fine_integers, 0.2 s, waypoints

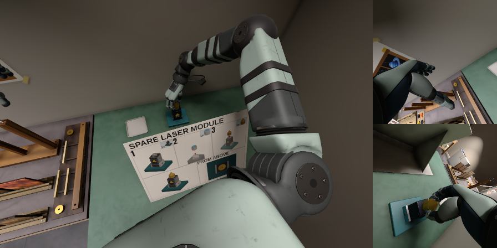R 509 -191 116, -1 0 -100, -33 94 1, 22, tips 13 21 104, 20 57 105, 5 55 105, -9 36 47. L 524 213 426, 0 0 -100, -100 0 0, 81, tips 13 10 103, 18 -89 104, 3 -89 105, -11 -90 102. Base. Head -29 60. Camera 113 -32 685, 43 -24 -87, -48 -88 0
50907,-19086,11632,5211,-30858,-64,2214,1254,2108,10427,2042,5673,10502,500,5491,10476,-850,3597,4719,52416,21258,42567,22209,-22202,-26,8060,1263,1030,10332,1774,-8900,10427,338,-8950,10526,-1054,-9013,10209,0,0,0,-4983,10514

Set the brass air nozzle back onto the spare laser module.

50853,-19050,11344,1820,-31237,-96,724,1438,3786,9935,1894,4808,10323,534,4720,10227,-848,3600,4711,52418,21233,42574,22216,-22209,-42,8060,1263,1030,10332,1774,-8900,10427,338,-8950,10526,-1054,-9013,10209,-1,-5,0,-4980,10512
